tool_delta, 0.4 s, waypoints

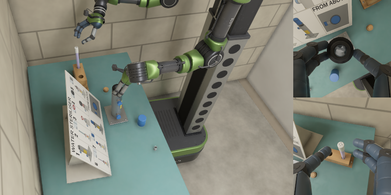R -222 910 1082, -59 63 -50, -64 0 77, 40, tips 0 -29 145, 12 28 146, -12 28 146. L -13 961 815, -38 92 9, 23 0 97, 44, tips 0 29 144, 12 -33 147, -12 -32 147. Camera 1174, 9 78 62, 99 -12 0

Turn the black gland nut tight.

R500500500500500500499t500500500i500500500m500500500 L501502500530500432513t500508501i500496500m500494500
